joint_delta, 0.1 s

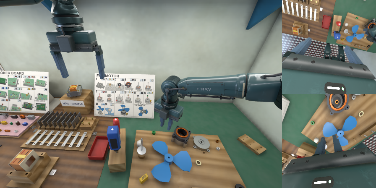R joints 100 22 -112 85 -79 74 95, 505 -91 172, 0 -1 -100, -57 -82 1, 25. L joints 137 36 -116 87 126 -97 44, 459 205 439, 0 0 -100, 0 -100 0, 110. Torso joints 440. Base. Camera 118 5 589, 84 4 -54, 5 -100 0

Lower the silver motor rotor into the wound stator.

R516449518513514514582499
